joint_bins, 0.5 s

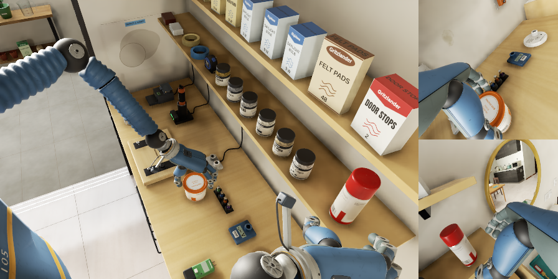R joints 133 43 39 111 43 47 -19, 843 -288 1474, 59 48 -65, 63 -78 0, 99, tips 26 12 198, 42 138 200, 11 137 199, -19 65 106. L joints 95 36 32 88 9 14 -72, 720 302 979, 0 0 -100, -92 40 0, 119, tips 27 -7 198, 42 -150 200, 11 -154 200, -19 -69 91. Torso joints 600. Camera 454 -408 2079, 30 62 -73, 90 -43 0

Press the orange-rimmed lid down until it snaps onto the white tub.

128 128 128 128 128 128 128 165 128 128 128 128 128 128 128 128 128 128 128 128 132 128 126 130 130 128 128 222 128 135 128 128 125 128 128 128 128 129 130 138 128
